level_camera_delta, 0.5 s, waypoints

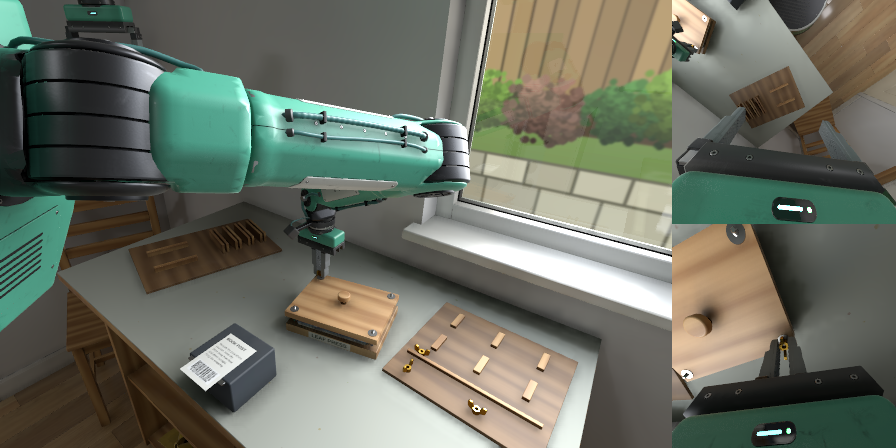R -30 535 809, 0 100 0, -82 0 57, 13. L -470 73 854, 0 100 0, -100 0 -1, 110. Base. Camera 614, 1 45 90, 100 -1 0

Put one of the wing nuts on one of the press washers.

R500505500500595500488 L500500500500500500500 B500500500
